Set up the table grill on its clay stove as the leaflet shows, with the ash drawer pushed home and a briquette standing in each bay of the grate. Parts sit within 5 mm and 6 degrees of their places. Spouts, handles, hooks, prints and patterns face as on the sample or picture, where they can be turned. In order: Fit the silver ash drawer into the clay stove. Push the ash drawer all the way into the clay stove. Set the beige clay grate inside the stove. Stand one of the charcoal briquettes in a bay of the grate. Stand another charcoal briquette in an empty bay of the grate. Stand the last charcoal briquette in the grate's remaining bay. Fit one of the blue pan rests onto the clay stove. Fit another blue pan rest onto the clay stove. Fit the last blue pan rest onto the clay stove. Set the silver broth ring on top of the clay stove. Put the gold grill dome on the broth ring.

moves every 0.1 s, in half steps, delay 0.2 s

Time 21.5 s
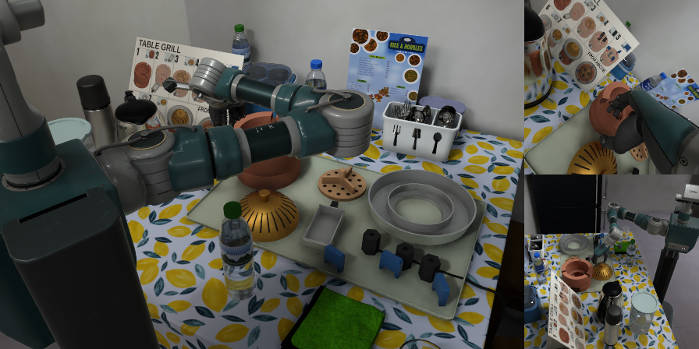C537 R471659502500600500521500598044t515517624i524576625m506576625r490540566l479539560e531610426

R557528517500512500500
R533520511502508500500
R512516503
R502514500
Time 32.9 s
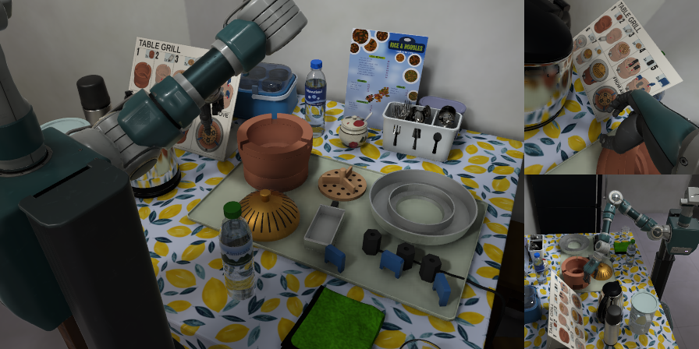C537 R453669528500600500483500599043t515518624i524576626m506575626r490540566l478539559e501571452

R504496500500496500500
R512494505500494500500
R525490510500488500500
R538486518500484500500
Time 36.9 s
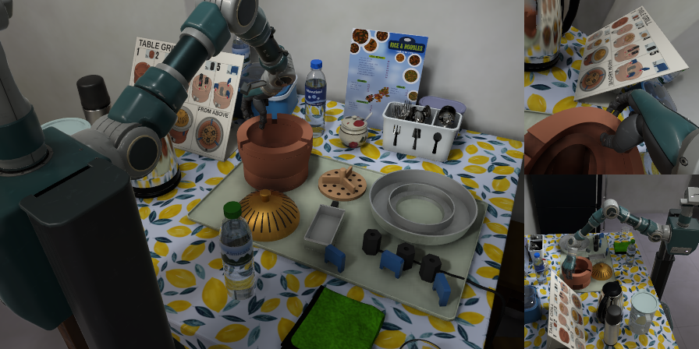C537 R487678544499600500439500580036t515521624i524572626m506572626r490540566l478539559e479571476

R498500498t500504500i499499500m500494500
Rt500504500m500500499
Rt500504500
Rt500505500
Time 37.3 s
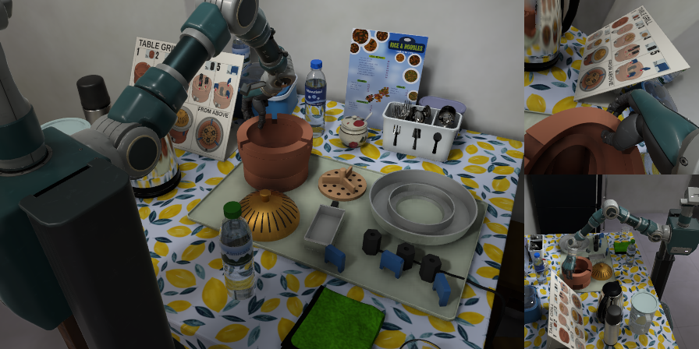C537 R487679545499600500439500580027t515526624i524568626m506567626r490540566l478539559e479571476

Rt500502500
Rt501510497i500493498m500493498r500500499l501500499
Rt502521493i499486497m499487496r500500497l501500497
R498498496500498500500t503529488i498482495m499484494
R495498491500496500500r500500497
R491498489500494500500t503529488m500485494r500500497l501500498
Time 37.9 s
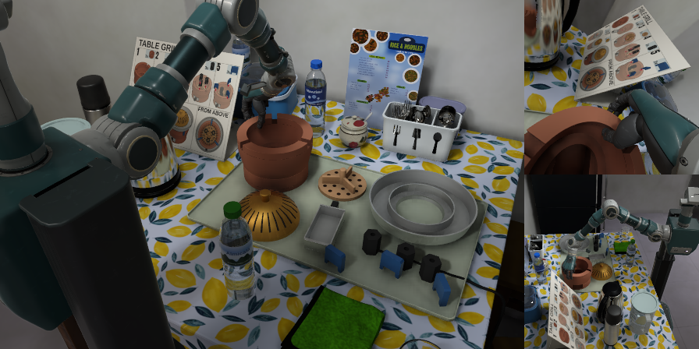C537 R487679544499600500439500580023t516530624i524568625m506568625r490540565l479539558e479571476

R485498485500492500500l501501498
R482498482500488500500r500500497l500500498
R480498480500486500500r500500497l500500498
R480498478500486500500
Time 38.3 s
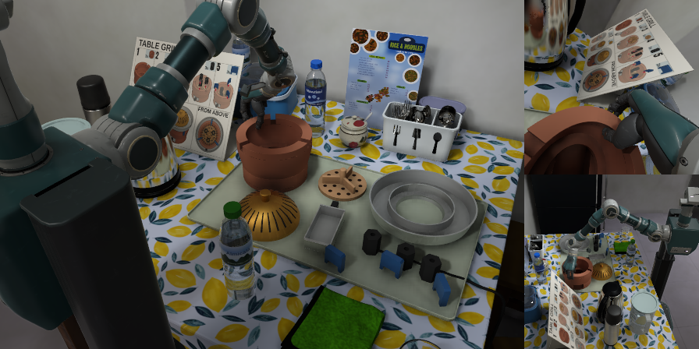C537 R485679543499600500436500577022t515531624i523568625m506567625r490540561l479540555e479571475

R482498478500486500500r500501497l500501498
R484498480500486500500
R488498483500488500500
R489500487500492500500
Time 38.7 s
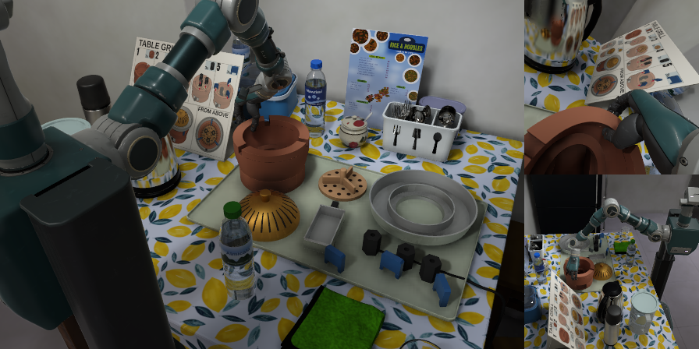C537 R481679539499600500429500570022t515531624i523568625m506567625r490540558l479540553e479569474

R493500489500496500500r500501499l500501499
hold
hold
Rr499502499
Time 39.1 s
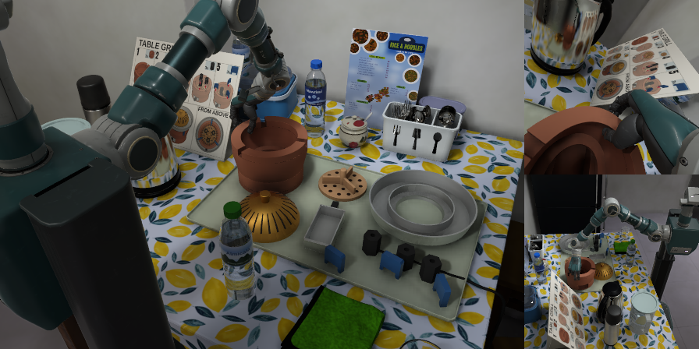C537 R479679537499600500424499565022t515530624i523568625m506567625r490541557l478541552e479569474

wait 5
R498500500
hold
hold
R498500498t502522492i499488496m499489496
Rt501508498i500496499m500496499
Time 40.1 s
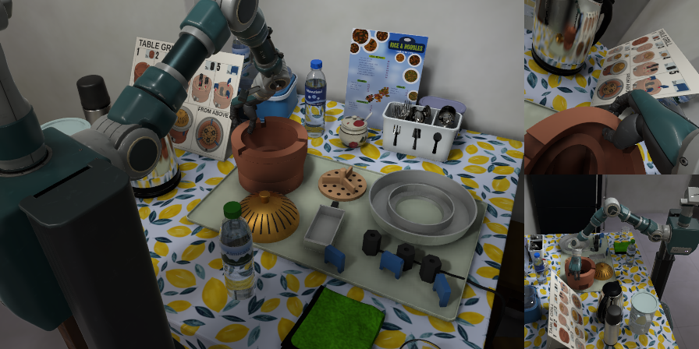C537 R479679537499600500424500565022t515530624i524567625m506567625r490543556l478542551e479569474

Rt500499500i500501500m500501500
Rt500499500i500502500
Rt500499500i500502500m500502500
Rt500499500i500503500m500503500
Rt500494500i500505500m500506500r500499501l500499501
Rt500490500i500506500m500507500r500499502l500500503
Ri500504500m500504500r500498506l500499503
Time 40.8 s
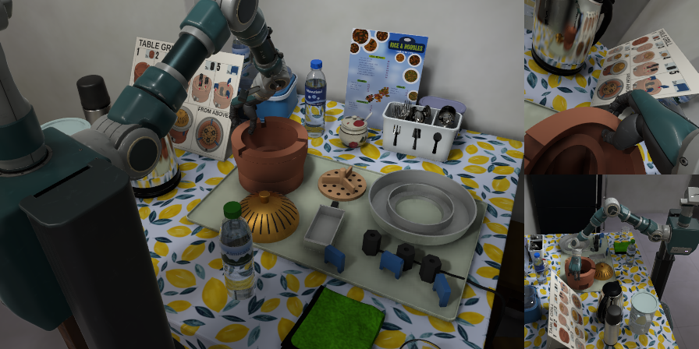C537 R479679537499600500424500565028t515527624i524570625m506569625r490543556l478542551e479569474

Rt500496500r500499504l501499506
Rr501497504l501498505
Rr501498504l500500503
Rl500500502
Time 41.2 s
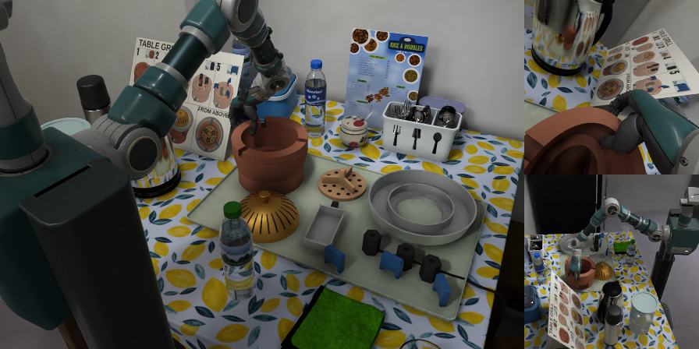C537 R479679537499600500424500565043t515518624i524575625m506575625r490541561l478540555e479569474

Rr500500502
Rr499501502l501499502
hold
R500490498r500501501
R500480498
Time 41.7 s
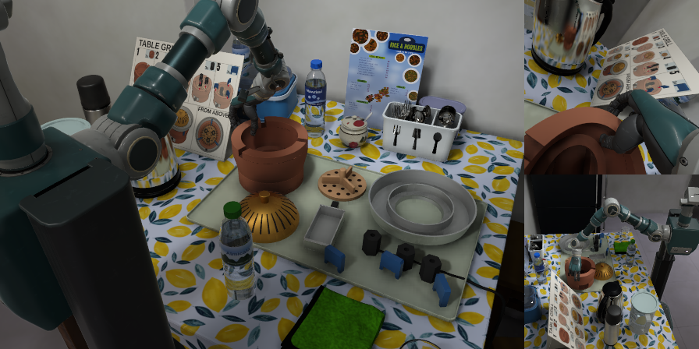C537 R479679537499600500424500565042t515518624i524575625m506575625r490539565l478540559e479569474

R500466496
R503454492500502500500
R514448481498510500500
R529448469496520500500
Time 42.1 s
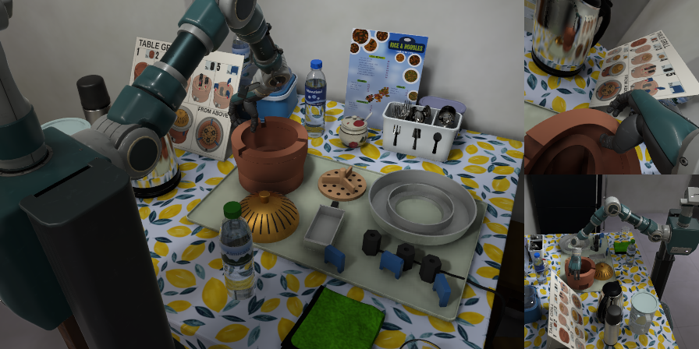C537 R479675537499600500424500565042t515518624i524575625m506575625r490540566l479539560e478566473

R551458449496530500500
R569472432494540499500
R580486423494544501500
R586496418494544501500
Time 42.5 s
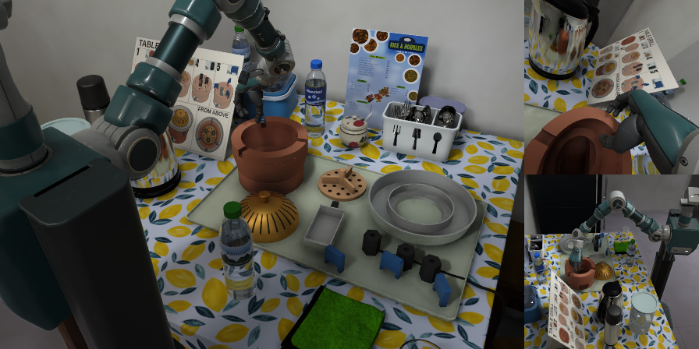C537 R486665531499600498434501575042t515518624i524575625m506575625r490540566l479539560e476557467

R588504416494544501500
R586508416494546501500
R584518416492546501500
R582528417492544501500
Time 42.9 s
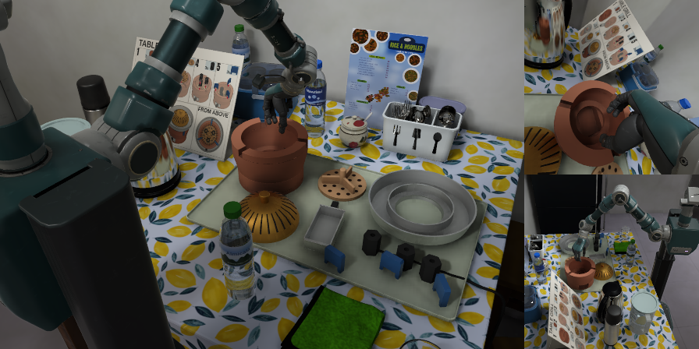C537 R504664513496600494463505593042t515518624i524575625m506575625r490540566l479539560e479552459

R577544425494544503500
R571560428496544504500
R565574434494544503500
R556582441494544503500
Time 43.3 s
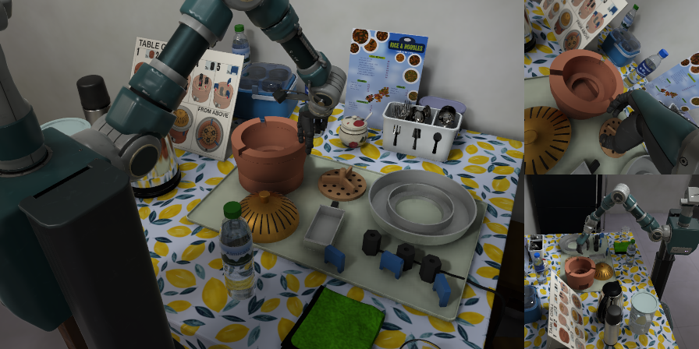C537 R522670496491599491496509599042t515518624i524575625m506575625r490540566l479539560e486555455

R545582452496542502500
R534574463498536502500
R522554476498524502500
R511536485498514500500
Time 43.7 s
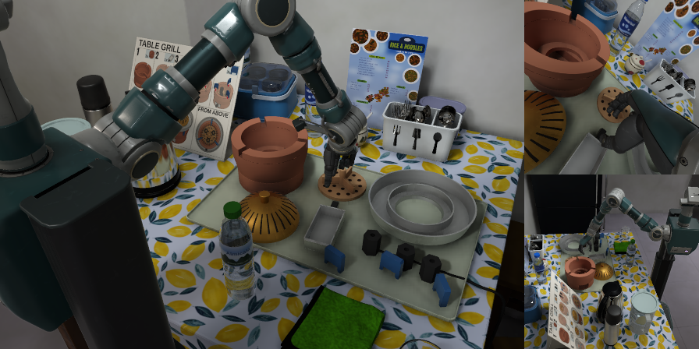C537 R535687483484598491528513595042t515518624i524575625m506575625r490540566l479539560e497567454

R503524494
R496518498500502500500
R498510500
R498504500
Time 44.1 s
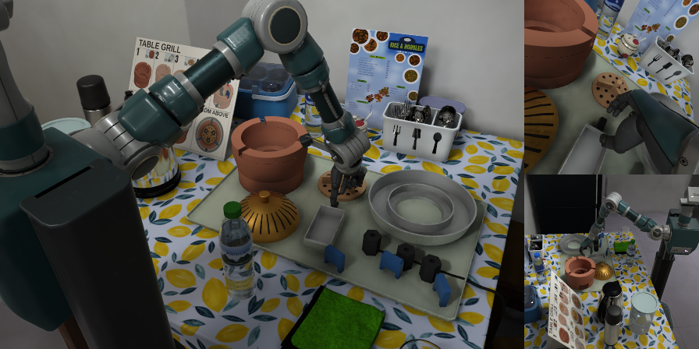C537 R538697480482598492539515591042t515518624i524575625m506575625r490540566l479539560e501574455

R496502500500500498500
R496500500
hold
hold
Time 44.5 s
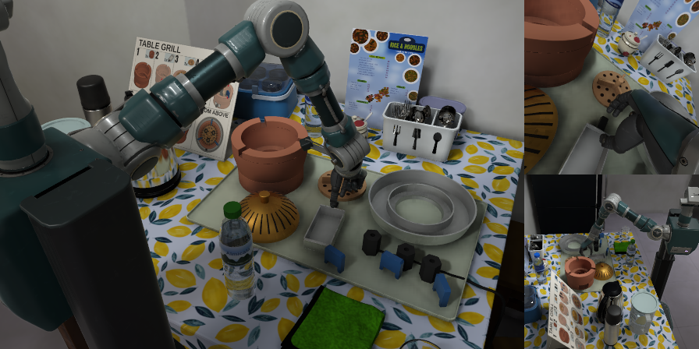C537 R538698480482598492540515591042t515518624i524575625m506575625r490540566l479539560e501576455

hold
hold
hold
R494498499
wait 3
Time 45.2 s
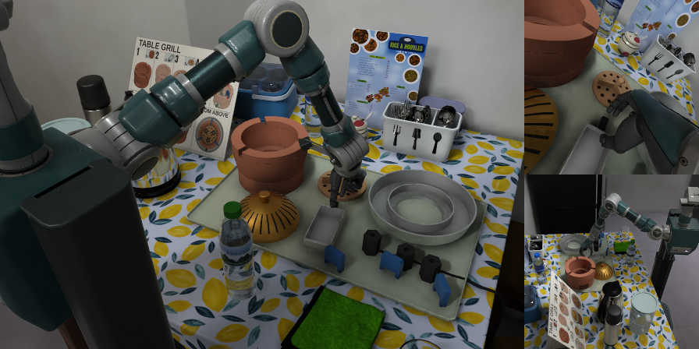C537 R538698480482598492540515591042t515518624i524575625m506575625r490540566l479539560e501575455

R494504499
R492510501
R492520503
R494526503
R494528499
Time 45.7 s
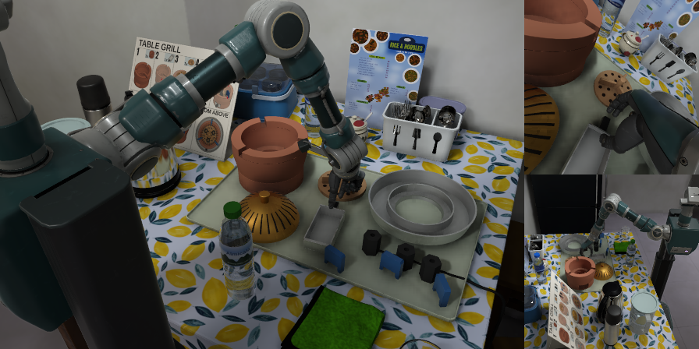C537 R537700480483598492540515591042t515518624i524575625m506575625r490540566l479539560e502576455

R496524500t500503500i500497500m500498500
R496518500t500505500i500495500m500495500
R498510500t500505500i500495500
Rt500505500i500495500m500495500
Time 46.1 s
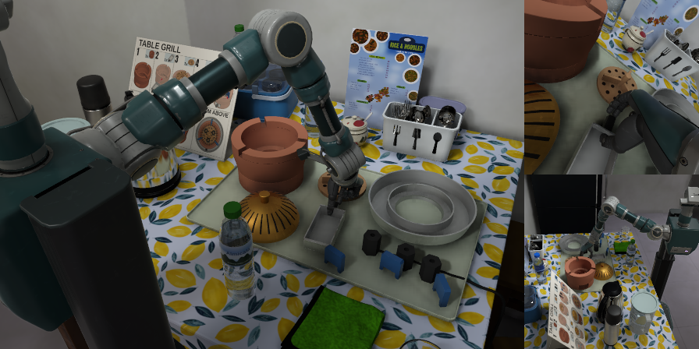C537 R537706480482598492540515591040t515519624i524574625m506574625r490540566l479539560e503581457

Rt500504500i500495500m500495500
R496500498500502500500t500505499i499498499m500498499
Rt501517496i499493498m500493498r500500498l500500498
Rt502528490i498488496m499489495r500500497l501500497
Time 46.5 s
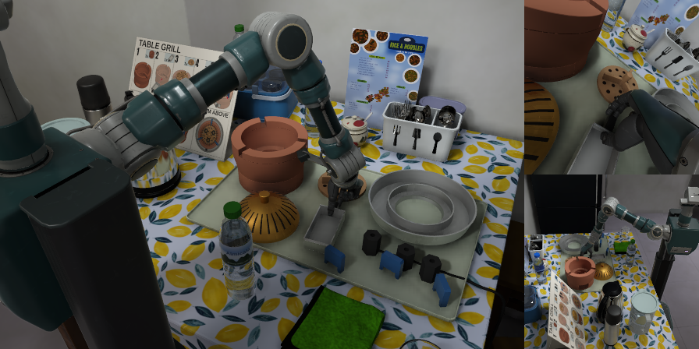C537 R537707481483598492540514591032t515522625i524569626m506570625r490540566l479539560e503582457

Rt503531489i498486496m499486495
Ri498484496m499485495r500500497l501501497
R498494500r500500497
R498488500l500500498
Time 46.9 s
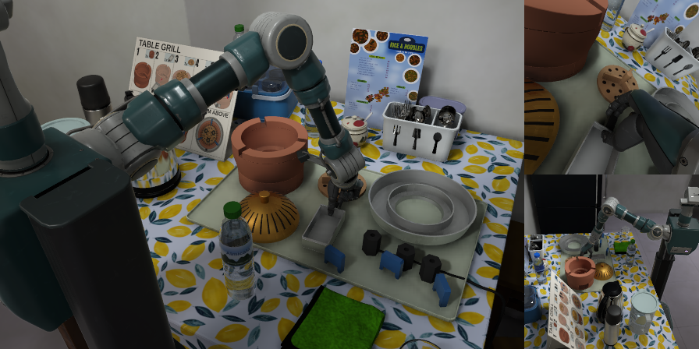C537 R537707480482598492540514590029t515526624i524569625m506570625r490540563l479539557e503582457

R496478500i498489497m500483494r500500497l500500498
R496470500
R494460501498498500500t500527490i498492497r500501497l500501498
R492450501498496500500
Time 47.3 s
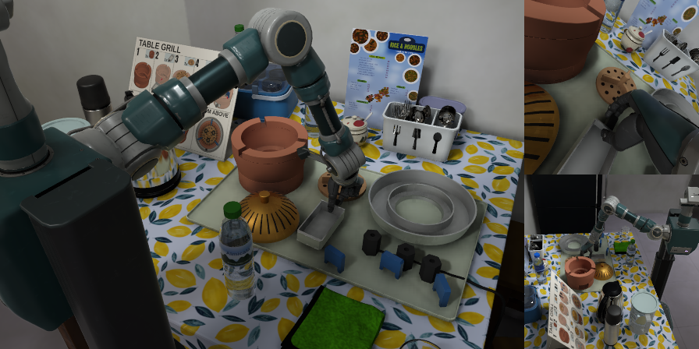C537 R537704481482598492540514590025t517527624i524563624m505570625r491540560l479540554e503580456

R484440504498490500500
R473430507500484500500r499501499l500501498
R461418512500478502500
R450408517500474502500
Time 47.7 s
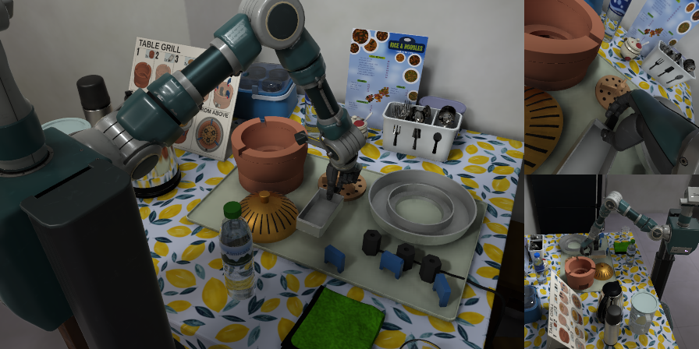C537 R535693481483598490535515592025t517527624i523564624m505570625r491541558l479541553e499571455

R441408525500470500500t499527490m501482493r500501499
R435414528500470500500
R428424535498470502500
R421436545498468502500
